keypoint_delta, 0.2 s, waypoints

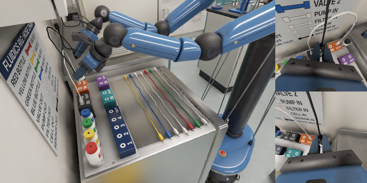R -314 318 728, -61 65 -45, -64 -6 77, 13. L -252 319 536, -75 65 7, 14 5 99, 13. Base. Camera 517, -4 62 79, 100 7 0

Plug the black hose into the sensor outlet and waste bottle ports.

R498548496480484505499487486 L491550501496496487500497513 B500500500
